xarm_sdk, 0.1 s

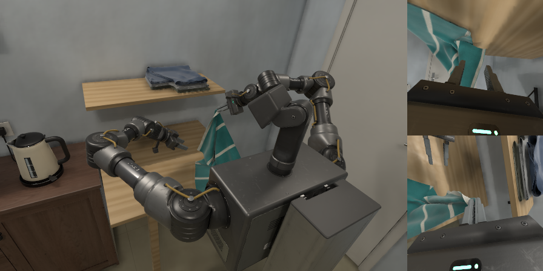R 590 -134 1140, 69 37 -62, 67 0 74, 3. L 614 46 949, 5 -79 -62, 99 -4 12, 45. Base. Camera -255 422 1623, 73 -41 -54, -45 -89 7
right.set_servo_cartesian([590.0, -134.3, 1140.1, 130.1, -14.3, 106.4])
right.set_gripper_position(25)
left.set_servo_cartesian([613.6, 45.9, 949.4, 168.9, 51.1, 79.2])
left.set_gripper_position(346)
base.move(0.0, 0.0, 0.0)

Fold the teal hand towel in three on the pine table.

right.set_servo_cartesian([590.0, -134.1, 1140.1, 130.0, -14.3, 106.4])
right.set_gripper_position(0)
left.set_servo_cartesian([616.1, 27.7, 927.8, 174.0, 54.5, 82.7])
base.move(-0.1, 0.0, 0.0)
